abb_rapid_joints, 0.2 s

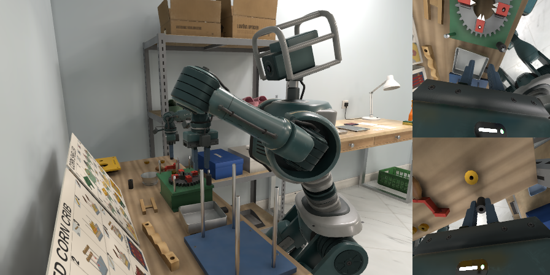R joints 98 49 -116 46 -72 79 -20, 559 -503 43, 0 0 -100, 24 -97 0, 19. L joints 121 21 -103 116 -64 77 29, 332 30 163, 1 0 -100, -86 -50 -1, 30. Torso joints 304. Base. Camera 230 886 455, 9 -97 -22, -100 -9 -2
T_ROB_R: MoveAbsJ [98.0,49.1,-116.2,45.8,-72.3,79.4,-20.0], vmax, fine, tool0;
T_ROB_R: g_MoveTo 18.5;
T_ROB_L: MoveAbsJ [121.4,21.4,-103.2,116.4,-64.1,77.1,28.9], vmax, fine, tool0;
T_ROB_L: g_MoveTo 29.8;
Set_torso [304.4];
Set_base [0.0,0.0,0.0];

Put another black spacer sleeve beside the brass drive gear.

T_ROB_R: MoveAbsJ [104.0,53.4,-116.9,59.2,-75.0,81.3,-11.2], vmax, fine, tool0;
T_ROB_R: g_MoveTo 0.1;
Set_base [0.0,0.1,0.0];
